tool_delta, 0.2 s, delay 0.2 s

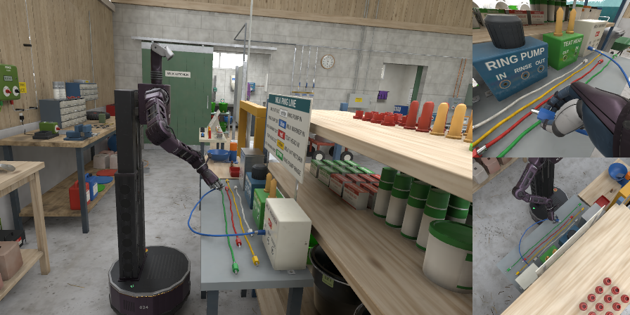R -61 510 1382, 40 82 41, 56 14 -82, 14, tips 12 26 104, 20 51 105, 5 53 106, -8 36 47, -18 34 43. Base. Camera 1431, 1 24 97, 100 -6 0

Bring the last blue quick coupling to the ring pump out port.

R508563500488503534487t502515495i498492497m500491497r499501499l500500500
